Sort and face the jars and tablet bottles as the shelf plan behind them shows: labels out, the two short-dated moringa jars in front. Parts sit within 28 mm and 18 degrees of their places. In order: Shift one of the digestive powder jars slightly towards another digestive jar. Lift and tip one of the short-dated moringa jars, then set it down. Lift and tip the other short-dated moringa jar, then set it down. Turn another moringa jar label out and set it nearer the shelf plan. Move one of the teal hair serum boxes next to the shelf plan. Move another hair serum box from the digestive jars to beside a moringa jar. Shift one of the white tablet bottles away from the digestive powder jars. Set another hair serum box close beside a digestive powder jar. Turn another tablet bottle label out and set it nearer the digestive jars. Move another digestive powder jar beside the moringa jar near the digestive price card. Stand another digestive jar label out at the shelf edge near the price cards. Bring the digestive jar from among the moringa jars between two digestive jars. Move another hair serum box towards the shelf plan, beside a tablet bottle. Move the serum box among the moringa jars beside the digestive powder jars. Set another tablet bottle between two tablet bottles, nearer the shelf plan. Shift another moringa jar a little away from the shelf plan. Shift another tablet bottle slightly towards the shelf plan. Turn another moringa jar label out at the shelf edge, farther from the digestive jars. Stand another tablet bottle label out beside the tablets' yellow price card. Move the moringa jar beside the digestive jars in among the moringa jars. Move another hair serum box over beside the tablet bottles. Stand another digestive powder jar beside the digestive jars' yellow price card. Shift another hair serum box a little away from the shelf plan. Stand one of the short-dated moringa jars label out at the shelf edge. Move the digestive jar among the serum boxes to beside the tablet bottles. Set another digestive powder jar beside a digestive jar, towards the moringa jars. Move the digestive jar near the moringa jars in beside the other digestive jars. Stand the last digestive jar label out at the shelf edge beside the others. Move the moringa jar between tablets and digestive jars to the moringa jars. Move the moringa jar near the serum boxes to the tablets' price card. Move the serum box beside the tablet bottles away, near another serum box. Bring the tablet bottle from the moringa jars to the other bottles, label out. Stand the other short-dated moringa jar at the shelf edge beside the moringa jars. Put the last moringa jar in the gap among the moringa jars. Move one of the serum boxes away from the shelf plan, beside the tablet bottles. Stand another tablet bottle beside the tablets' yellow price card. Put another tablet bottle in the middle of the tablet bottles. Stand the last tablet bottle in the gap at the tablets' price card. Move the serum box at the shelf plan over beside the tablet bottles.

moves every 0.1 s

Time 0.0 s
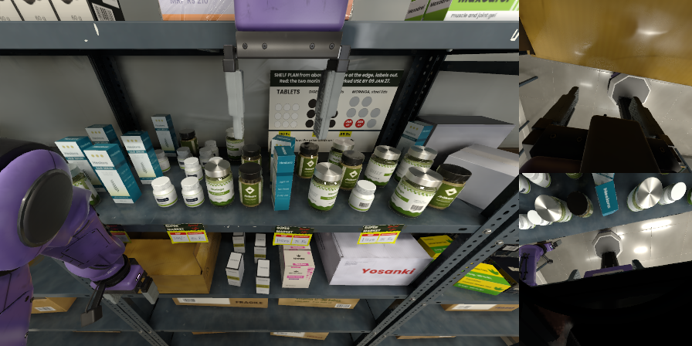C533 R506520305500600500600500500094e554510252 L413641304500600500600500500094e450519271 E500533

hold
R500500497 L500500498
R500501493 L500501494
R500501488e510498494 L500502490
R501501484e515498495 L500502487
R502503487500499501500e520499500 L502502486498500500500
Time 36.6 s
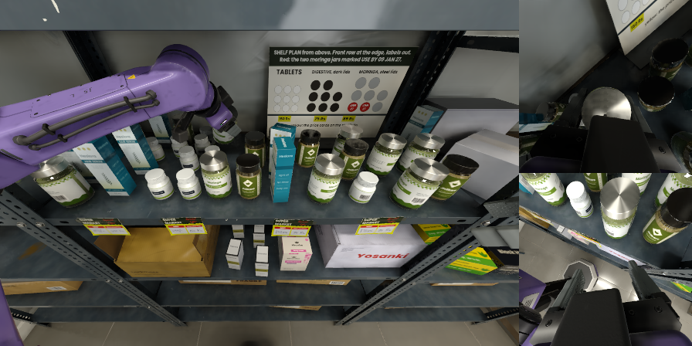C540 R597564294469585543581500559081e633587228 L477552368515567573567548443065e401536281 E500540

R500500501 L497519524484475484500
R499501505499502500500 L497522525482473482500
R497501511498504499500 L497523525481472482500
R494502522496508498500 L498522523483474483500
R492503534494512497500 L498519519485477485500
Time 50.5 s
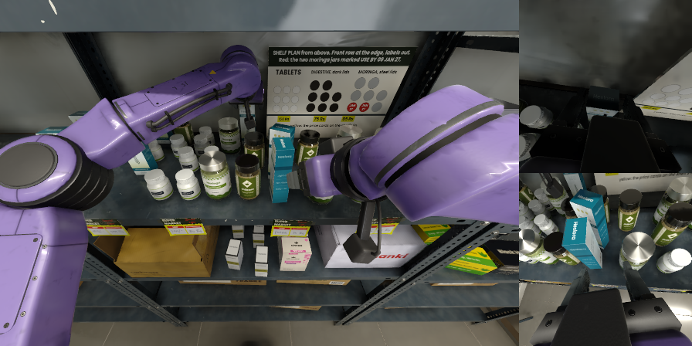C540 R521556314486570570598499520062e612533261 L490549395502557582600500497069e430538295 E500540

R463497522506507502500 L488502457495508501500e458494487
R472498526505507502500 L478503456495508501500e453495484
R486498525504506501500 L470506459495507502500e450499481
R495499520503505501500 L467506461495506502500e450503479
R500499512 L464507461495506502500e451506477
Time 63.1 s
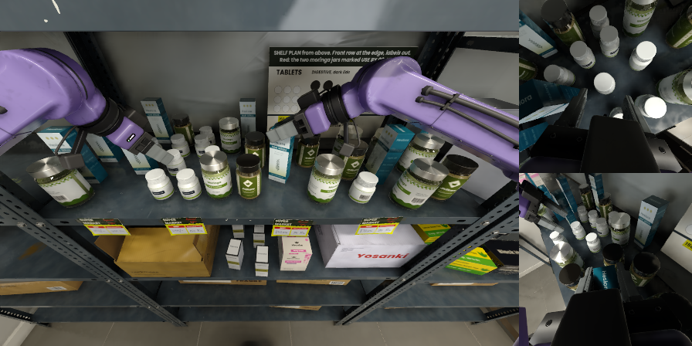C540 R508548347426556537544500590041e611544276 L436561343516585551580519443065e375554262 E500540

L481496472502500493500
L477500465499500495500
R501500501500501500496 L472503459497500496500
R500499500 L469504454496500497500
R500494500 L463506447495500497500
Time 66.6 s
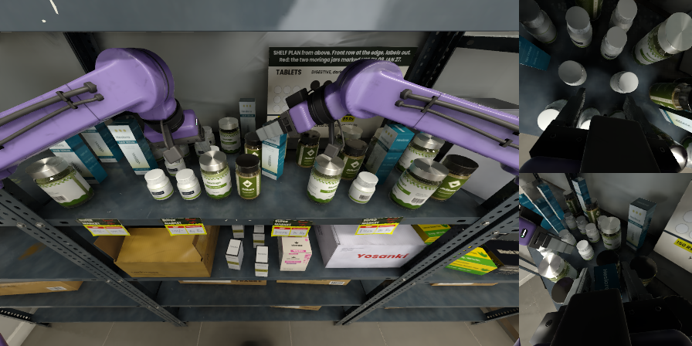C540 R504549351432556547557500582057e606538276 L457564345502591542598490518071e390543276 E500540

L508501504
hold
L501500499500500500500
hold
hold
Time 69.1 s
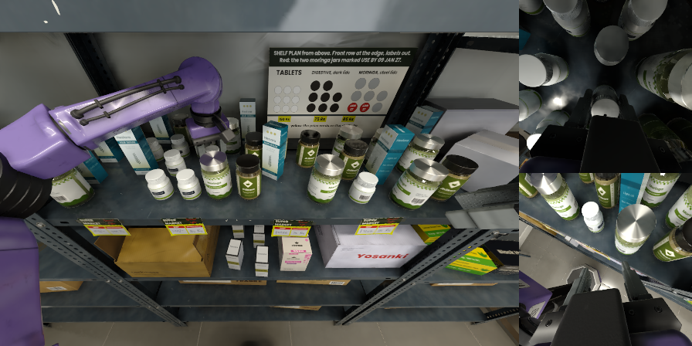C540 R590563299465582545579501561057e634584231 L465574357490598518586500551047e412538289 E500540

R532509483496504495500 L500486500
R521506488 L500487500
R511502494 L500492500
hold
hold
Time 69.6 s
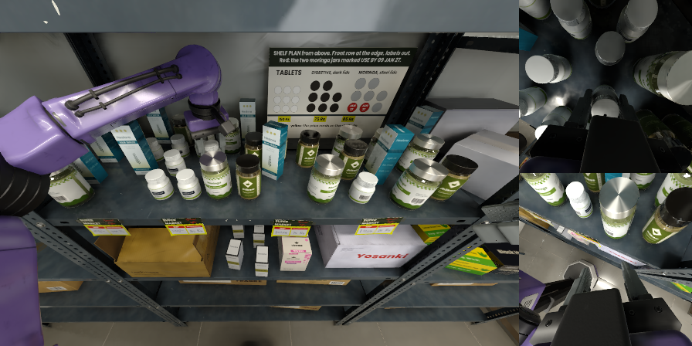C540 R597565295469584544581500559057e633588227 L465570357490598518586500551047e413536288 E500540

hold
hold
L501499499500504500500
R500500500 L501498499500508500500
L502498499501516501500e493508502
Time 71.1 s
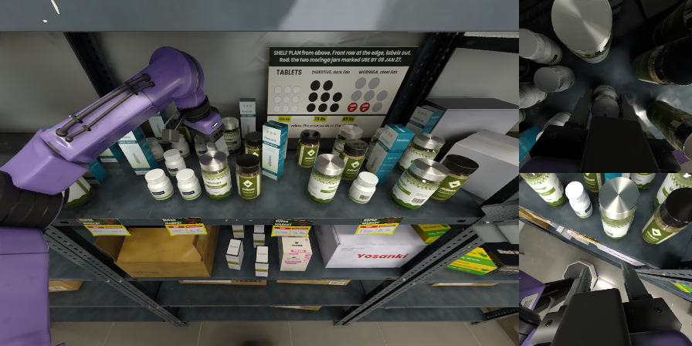C540 R597565295469585543581500559057e633588227 L470569355516596523576503435047e404551292 E500540

L506500497502540501500e501514506
L506500497502540501500e503514507
L506500497503540501500e504514507
L505501496503539501500e505514507
L505501496503539501500e507513507
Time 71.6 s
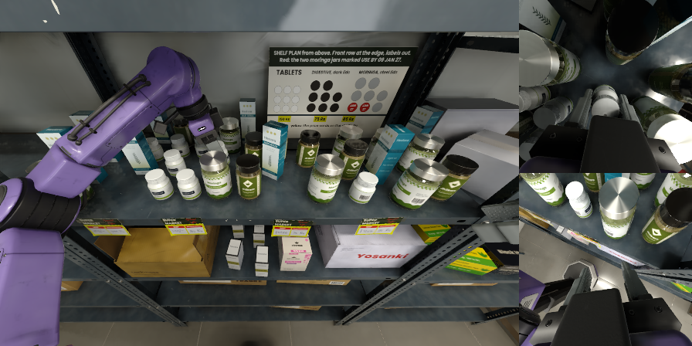C540 R597565295469585543581500559057e633588227 L472570354526596513524507403047e405558295 E500540

L505501495503540501500
L505501494502541501500
L505501494502540502500
L504500494501540502500
L502501495501540504500e514491503
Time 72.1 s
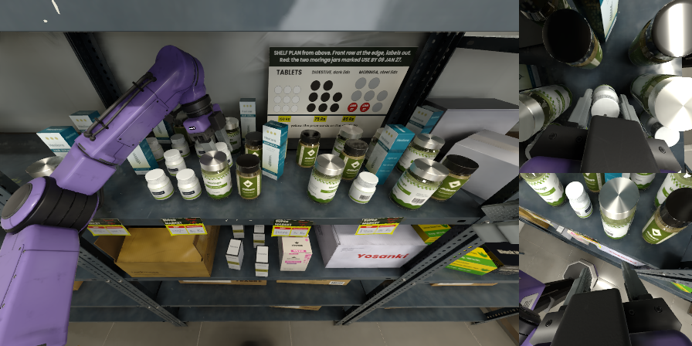C540 R597565295469585543581500558057e633588227 L474570351528596498461509408047e410560298 E500540

L501502495500540505500e516481501
L499503495498536506500e516477499
L498504496497532506500e517477498
L497505497498526506500e514482498
L498506498499520505500e511487498
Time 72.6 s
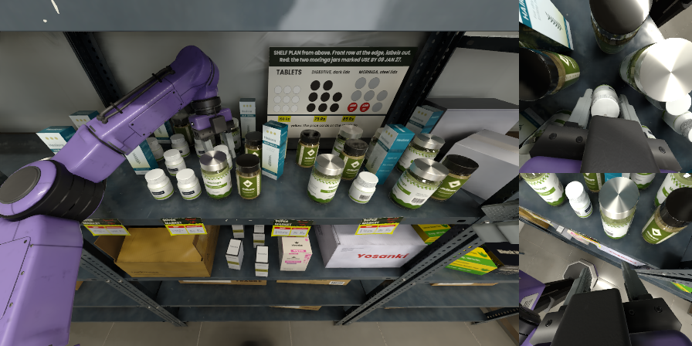C540 R597565295469585543581500558057e633588227 L474572350516598485423502437047e417551298 E500540

L499508499499511503500e505494499
L500510499e500499500
L499508499500501500500
L499505500500500500517
hold
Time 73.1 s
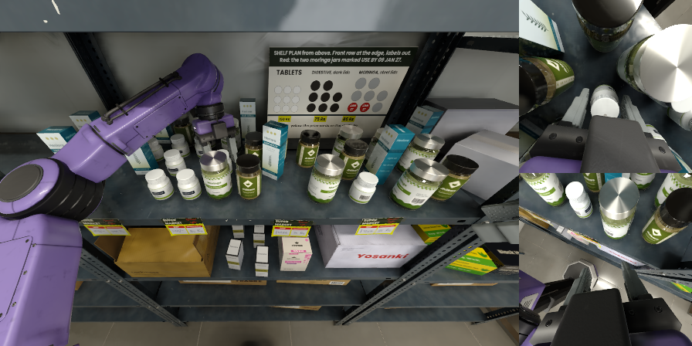C540 R597565295469585543581500559057e633588227 L474575349512598482417500445065e418550298 E500540

L500500500500500500500
hold
L500499500
L500497501501497498500
L499493502501494496500
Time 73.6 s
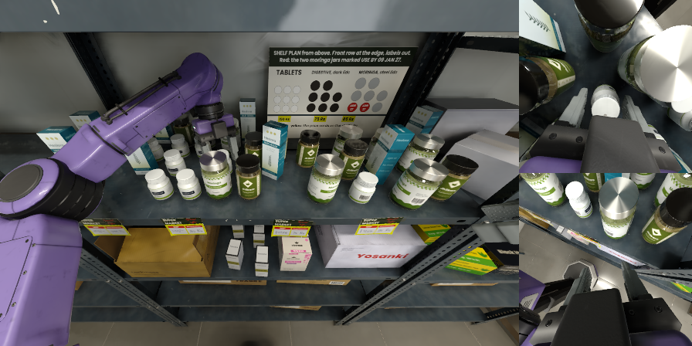C540 R597565295469585543581500559057e633588227 L474575350513598483417501444064e417550298 E500540

L498487503503488493500
L497482504504484490500
L496480505506481488500
L494481504506480487500
L491485500506479487500
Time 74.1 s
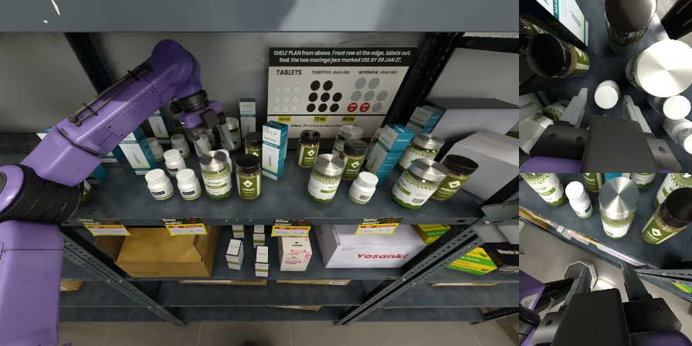C540 R597565295469584543581500559057e633588227 L472567351531595496437518425064e409551295 E500540

L489488495505478486500e462512484
L486489490505476486500e458514479
R499500500 L483488486505475486500e457514474
R494500500499499500500 L482487485504476486500
R487500500499499499500 L482486484502478486500
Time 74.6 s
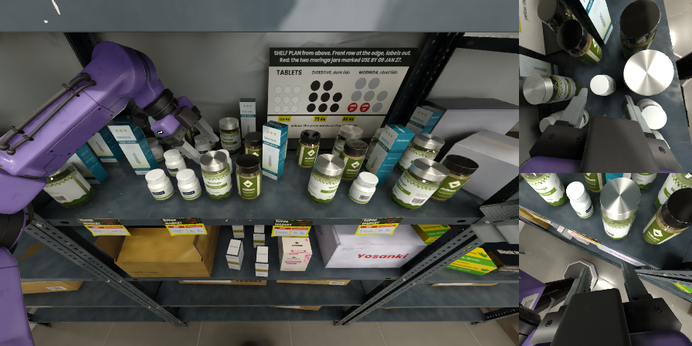C540 R596565295468585543581500559057e633588228 L465562347548585519474535410064e391556285 E500540

R473501503498497497500 L481487484499481487500
R459502506496496496500 L478489482497483489500
R443503508495494495500 L471494478496484491500
R431503510495493495500 L465499473494483493500
R424503511495493495500 L461503469493482495500
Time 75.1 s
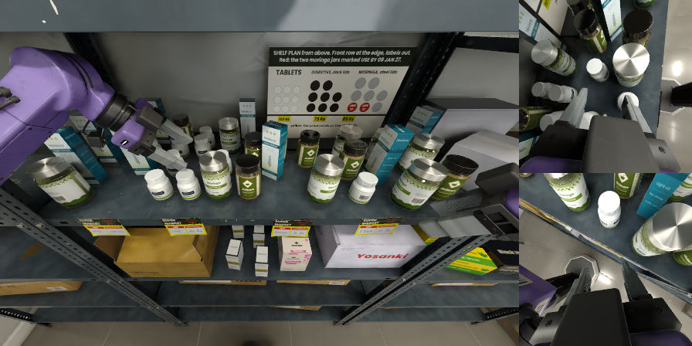C540 R574566298472589535576499565057e634577235 L453558337554579530506532405064e377560270 E500540

R423503511495492495500 L459505466492481496500
R423504512496492496500 L454505461492478497500
R424505512496492497522 L449506457491475497500
R426505512497492497500 L445507453490473497500
R430504512497492497500e464455547 L443507452489472496500
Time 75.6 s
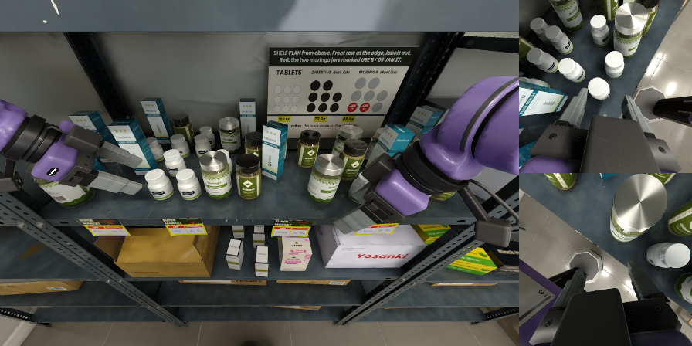C540 R540568303475594525568498574079e626551255 L432561318546580539542519411064e367568246 E500540

R438504513498493498500e463465544 L442507452489472496500
R445504515498493499500e463474540 L444507454489473497500
R450504522498493499500e461478538 L450506459490476498500e501522457
R452504529498493499500e457482538 L457505464492478498500
R456503532498494499500e458488536 L464504470493482498500
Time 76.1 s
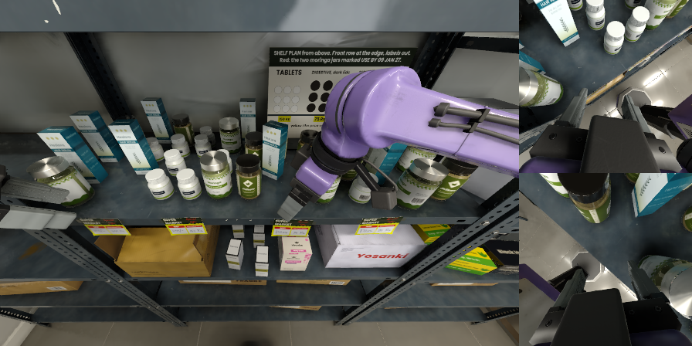C540 R516570312477596518559499581079e608537274 L409564299535583544574504433064e366579225 E500540

R461504530499495499500 L470504476494485499500
R472502523500496500500 L478503483495490499500
R482501515500497500500 L486502488497494500500
R493500508 L493500493498497500500
R498500503 L498499497
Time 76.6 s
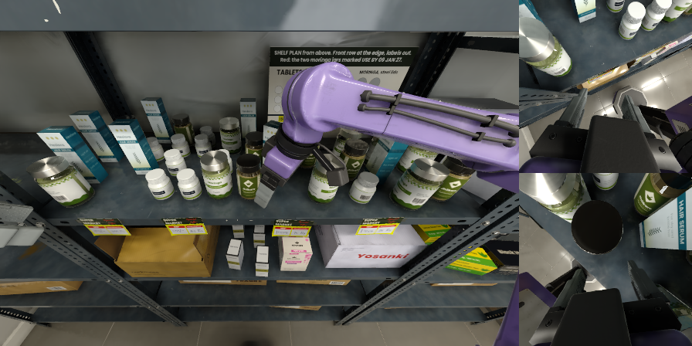C540 R506571320477596516555499583079e596535282 L401565293530585543582500443064e368582217 E500540

hold
hold
hold
R496500503
R492500506500499500500
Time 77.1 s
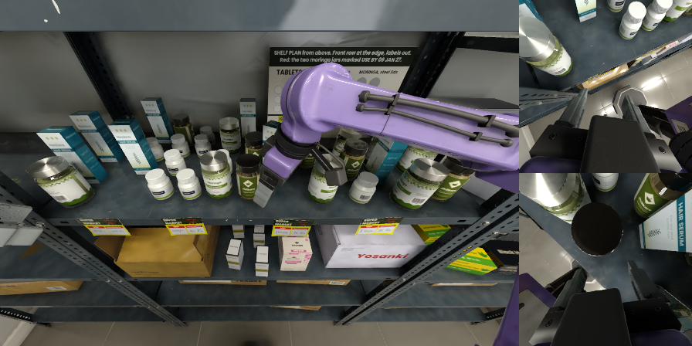C540 R505571320477596516555499583079e596535283 L401565293530585543582500443064e368582217 E500540

R483501513499497499500
R475503519499496499500
R470504522499496499500e468502519
R471504521499496499500e469504517
R478503515e476504513
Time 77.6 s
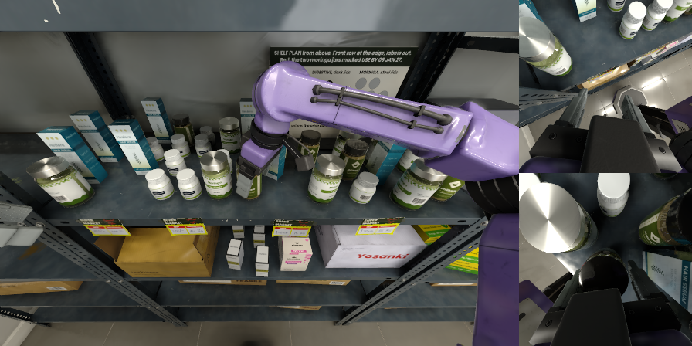C540 R494572328478597513550500587079e584535289 L401565293530585543582500443064e368582217 E500540

R486501510500498500500
hold
hold
R500500500
hold
hold
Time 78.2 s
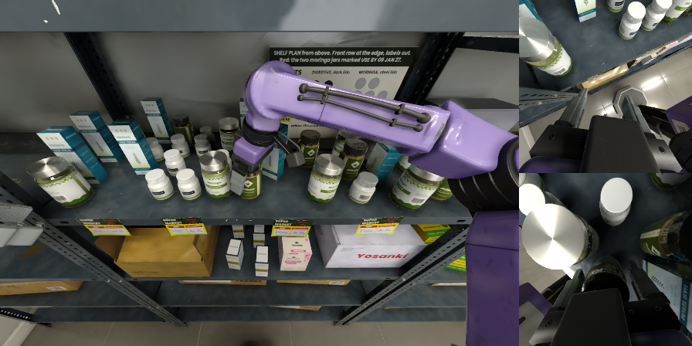C540 R491572330477597513549500587079e580536291 L401565293530585543582500443064e368582217 E500540

R500500500500500500475
hold
hold
hold
R500499500
R500494500500500500493
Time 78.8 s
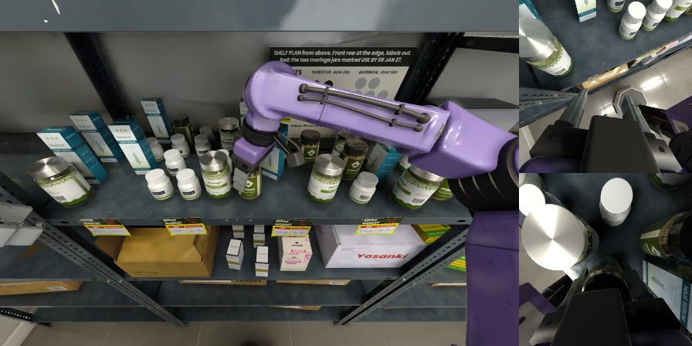C540 R491573330477597513549500587059e580536291 L401565293530585543582500443064e368582217 E500540

R500489500
R500486499500500500504
R500487499
R501491499
hold
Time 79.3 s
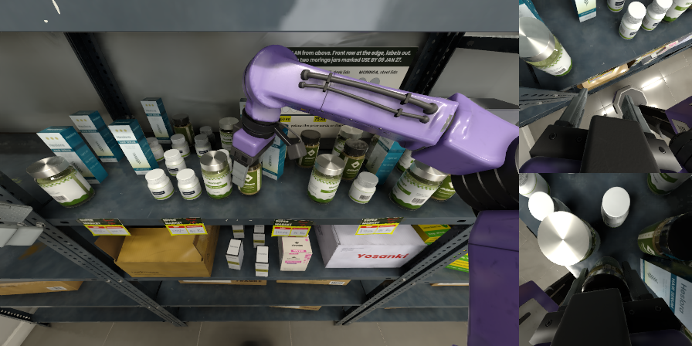C540 R491568330477597513549500587059e579533290 L401565293530585543582500443064e368582217 E500540

hold
hold
hold
hold
R504500497501500500500 L502499505501499500500
R509501494503500500500 L504497513502497500500
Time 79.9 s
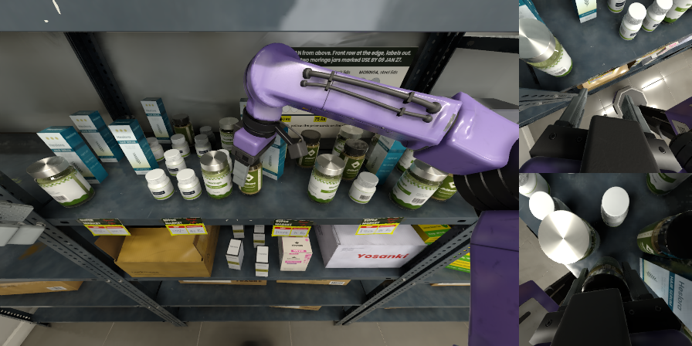C540 R492568330477597513549500587059e579533290 L401565293530585543583500444064e368582217 E500540

R521500489505499501500 L508495527503495499500
R533499487506499502500e539506487 L512493541505492499500
R541498488506499502500e544509485 L518490556507488498500
R543498493504500501500e540511485 L521488566509485498500
R542499504500499500500 L521487571509484498500
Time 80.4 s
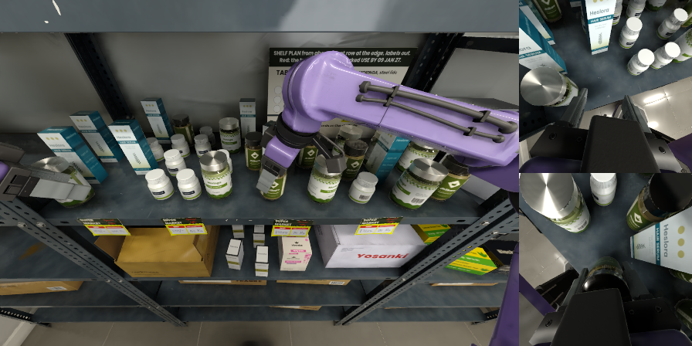C540 R507567326475594521549493587059e594536284 L408561316524580555591502458064e365576230 E500540

R538502516496498499500 L518488572509484498500
R533504525494497499500 L516488573509484498500
R527505529493497498500 L515488572509484498500
R520506526495498498500 L513488565508485498500
R512508520496498498500 L510489558507487499513
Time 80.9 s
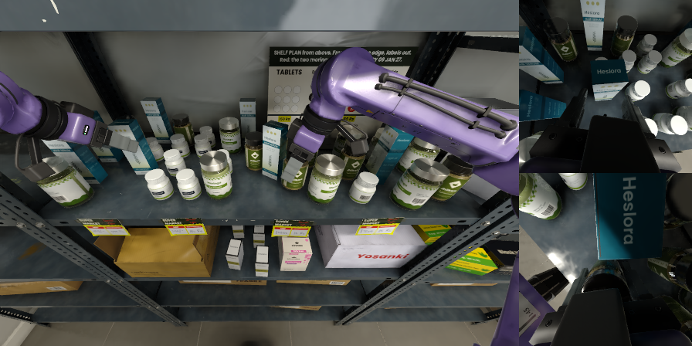C540 R520569336476596512545500589059e600540284 L415555346511573568598503480064e369566251 E500540

R505509510 L506489553507489499500e515488537
R501510502 L503489551506491500500e517492538
R499507499 L504491550505492501500e519491536
R500504499501500500517 L508493547504492501500e521489535
Re501503502 L516497541502491501500
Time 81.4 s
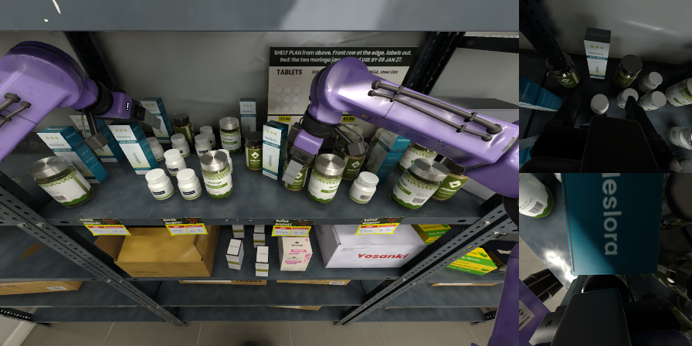C540 R521573338477597511544500590076e600542285 L417552369501568573600505494077e377560268 E500540

L521501534499491501500
L520504524498493500500
L514505514497495500500
L507503506
hold
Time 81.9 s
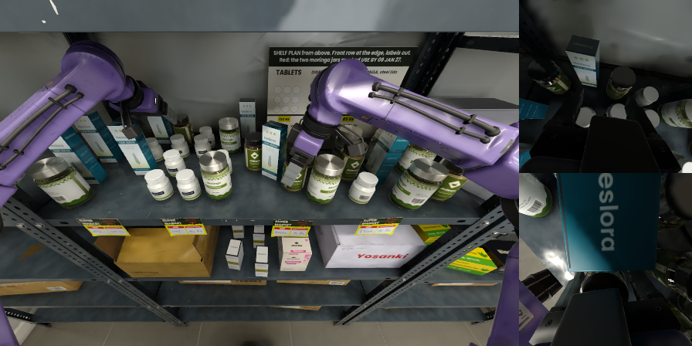C540 R520573338477597512544500590076e600543285 L424553377495570571600505503077e385556278 E500540

hold
hold
R500500500
R501499500 L501500501500499500500
R504497498501501501500 L504501503499498499500
